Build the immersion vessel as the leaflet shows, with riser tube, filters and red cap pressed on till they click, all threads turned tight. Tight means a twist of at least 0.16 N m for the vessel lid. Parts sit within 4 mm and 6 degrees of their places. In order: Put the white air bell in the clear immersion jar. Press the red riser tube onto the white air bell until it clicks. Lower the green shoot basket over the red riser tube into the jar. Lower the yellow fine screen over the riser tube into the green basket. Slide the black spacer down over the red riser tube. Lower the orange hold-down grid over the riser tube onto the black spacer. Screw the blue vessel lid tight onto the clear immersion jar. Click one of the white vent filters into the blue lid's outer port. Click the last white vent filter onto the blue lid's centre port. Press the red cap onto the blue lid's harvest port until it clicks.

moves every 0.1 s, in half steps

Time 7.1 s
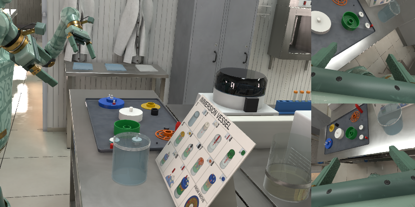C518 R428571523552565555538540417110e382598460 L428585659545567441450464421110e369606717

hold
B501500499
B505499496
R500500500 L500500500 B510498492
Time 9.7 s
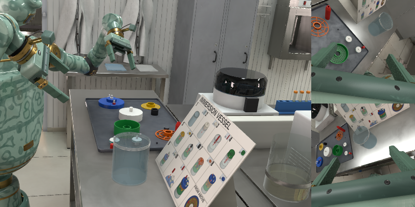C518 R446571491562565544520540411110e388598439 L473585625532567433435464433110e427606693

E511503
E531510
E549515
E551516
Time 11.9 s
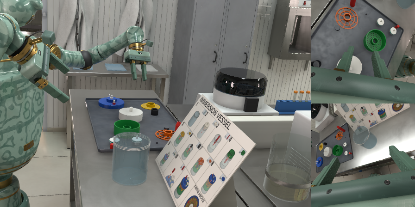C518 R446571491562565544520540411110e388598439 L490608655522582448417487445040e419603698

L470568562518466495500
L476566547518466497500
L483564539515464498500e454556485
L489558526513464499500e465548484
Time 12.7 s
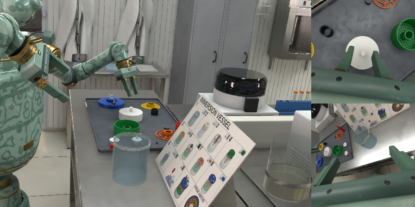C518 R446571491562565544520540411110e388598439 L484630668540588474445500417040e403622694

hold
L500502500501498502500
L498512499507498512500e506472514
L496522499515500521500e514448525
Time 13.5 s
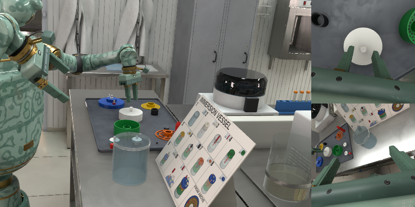C518 R446571491562565543520540411110e388598439 L483637667515598490445500417040e410607699

L495526496518500526500
L497528497516500523500
L496528501510500515500
L498526501504500507500
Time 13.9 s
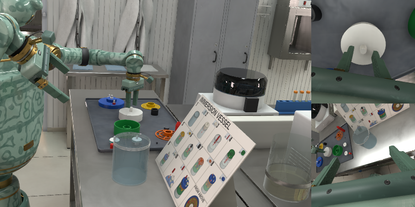C518 R446571491562565543520540411110e388598439 L483644667500600500445500417040e418596700

L498518499
hold
hold
L500498500
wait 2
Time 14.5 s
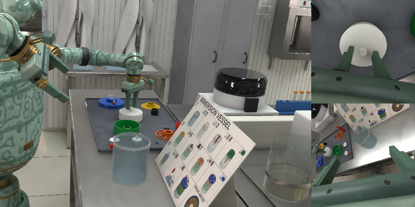C518 R446571491562565544520540411110e388598439 L483645667500600500445500417040e418596700

hold
Le501516496
Le502526494
hold
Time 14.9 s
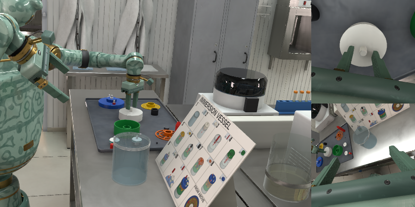C518 R446571491562565544520540411110e388598439 L483645667500600500445500417040e418599699

hold
hold
L500498500500500500460
L500500500
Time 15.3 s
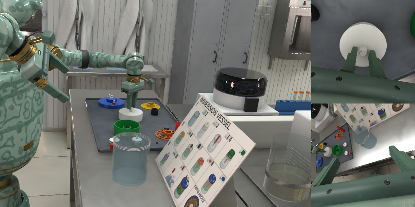C518 R446571491562565544520540411110e388598439 L483645667500600500445500417015e418600699

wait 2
L498500499
L498490499
L499474498
L501458484500498500500e515474500
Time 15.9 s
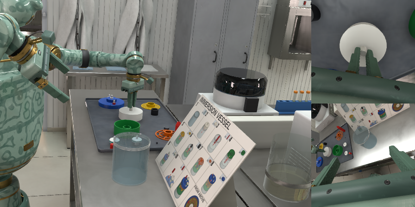C518 R446571491562565544520540411110e388598439 L483643667500600500445500417014e419598699

L503448461500492500500e526464497
L503450451500490500500e531468492
L502456449500490500500e532490488
L501460451500490500500e536512483
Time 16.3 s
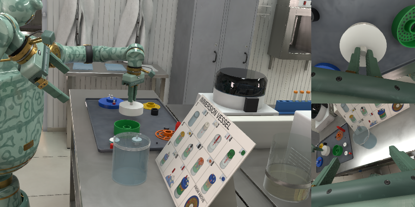C518 R446571491562565543520540411110e388598439 L483633658500600500450500413014e425593698

L503462445500490500500e544520475
L505460424498488499500e557514466
L506458406499486498500e568504457
L506462400501486498500e574496450
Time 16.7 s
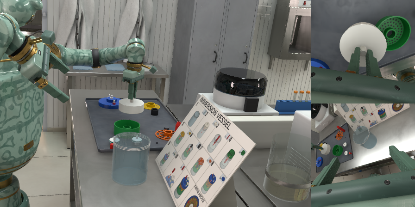C518 R446571491562566543520540411110e388598439 L484625643500600500458500409014e437596691

L506470398500486500500e574488444
L506476398498484499500e568484442
L504474397499484498500e565478437
L504474399499486498500e560474436
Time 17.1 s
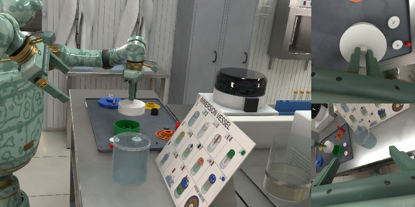C518 R446571491562565543520540411110e388598439 L485620621500600501469501405014e452592678

L504476397498486499500e557470429
L504476397498484499500e553466423
L504476397498484499500e548464420
L504476397498486499500e542460418
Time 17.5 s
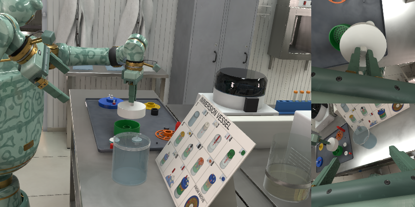C518 R446571491562565543520540411110e388597439 L486615599500600501480501402014e463585662

L505476395498486499500e537458415
L504476397498484499500e528456414
L504476397498484499500e522460408
L504476397498486499500e516476405
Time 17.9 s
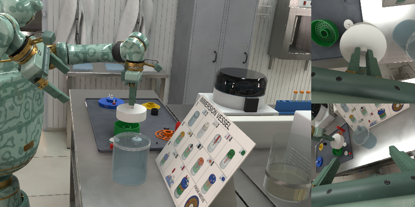C518 R446571491562566543520540411110e388597439 L487610577500600501491501400014e470575643

L503478401498486499500
L503482416496488499500
L503486437496492499500
L500492469498496499500
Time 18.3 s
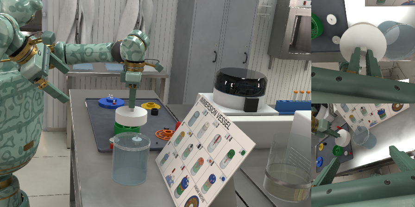C518 R446571491562565543520540411110e388598439 L488606559500600501500501400014e471572626

L500496492
hold
hold
L502500471
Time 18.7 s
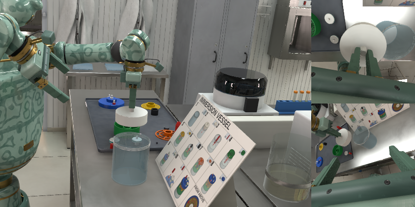C518 R446571491562565543520540411110e388598439 L488606558500600500501500400014e471572625

L507498440
L510498412
L511498401
L509502411499500498500
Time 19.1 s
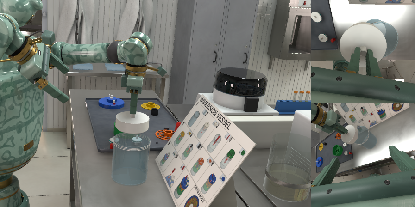C518 R446571491562565543520540411110e388598439 L490606541499600501500501400014e468569607

L507506431
L505516462
L502526484
L501532496
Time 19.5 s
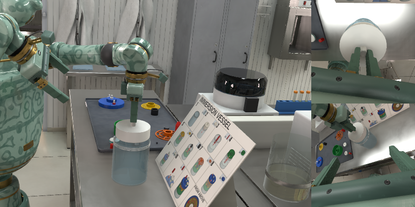C518 R446571491562565543520540411110e388598439 L491609532500600500501500400014e465571597

L498534499
L498542501
L499554502
L499564502
